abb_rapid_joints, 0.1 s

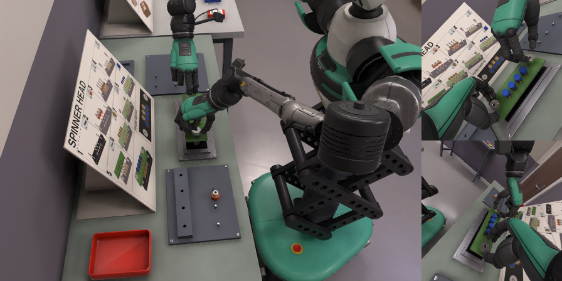R joints 117 47 -111 103 128 -53 -49, 472 -77 101, 0 -1 -100, 1 100 -1, 26, tips 15 25 124, 24 67 125, 6 67 125, -10 40 66, -21 39 60. L joints 129 46 -124 126 62 -51 72, 471 79 81, 2 0 -100, -94 35 -1, 28, tips 15 -26 123, 23 -69 125, 6 -68 125, -10 -40 65, -21 -39 59. Torso joints 221. Base. Camera 522 783 808, -9 -67 -74, -99 11 2
T_ROB_R: MoveAbsJ [117.2,47.4,-111.1,102.6,127.6,-53.2,-48.6], vmax, fine, tool0;
T_ROB_R: g_MoveTo 26.5;
T_ROB_R: Set_thumb [15.1,25.5,124.5];
T_ROB_R: Set_index [23.6,66.6,125.3];
T_ROB_R: Set_middle [6.5,67.3,125.1];
T_ROB_R: Set_ring [-9.7,40.1,65.9];
T_ROB_R: Set_little [-21.3,39.0,59.8];
T_ROB_L: MoveAbsJ [129.5,45.9,-124.1,126.4,62.4,-51.0,71.8], vmax, fine, tool0;
T_ROB_L: g_MoveTo 27.6;
T_ROB_L: Set_thumb [15.1,-25.9,123.2];
T_ROB_L: Set_index [23.3,-68.9,125.1];
T_ROB_L: Set_middle [6.2,-68.1,124.6];
T_ROB_L: Set_ring [-9.6,-40.2,65.4];
T_ROB_L: Set_little [-21.1,-38.8,59.3];
Set_torso [221.1];
Set_base [0.0,0.0,0.0];

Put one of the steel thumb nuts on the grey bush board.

T_ROB_R: MoveAbsJ [126.8,49.9,-121.0,112.8,113.8,-39.2,-17.2], vmax, fine, tool0;
T_ROB_R: g_MoveTo 26.3;
T_ROB_R: Set_thumb [15.1,26.5,124.5];
T_ROB_R: Set_index [23.6,66.4,125.3];
T_ROB_R: Set_ring [-9.8,40.0,65.8];
T_ROB_R: Set_little [-20.7,39.1,59.2];
T_ROB_L: MoveAbsJ [129.4,47.5,-124.8,125.4,65.3,-46.0,62.0], vmax, fine, tool0;
T_ROB_L: g_MoveTo 23.8;
T_ROB_L: Set_thumb [15.1,-28.9,123.2];
T_ROB_L: Set_index [23.3,-67.0,125.0];
T_ROB_L: Set_middle [6.3,-66.9,125.0];
T_ROB_L: Set_ring [-10.6,-40.2,65.4];
T_ROB_L: Set_little [-21.0,-39.6,59.5];
